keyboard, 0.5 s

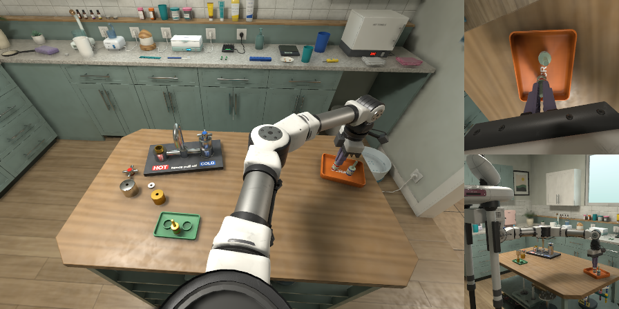R 401 559 516, 1 100 0, -14 0 -99, 7. Base. Head -4 46. Camera 1464, 0 72 70, 100 0 0

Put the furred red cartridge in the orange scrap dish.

> z17
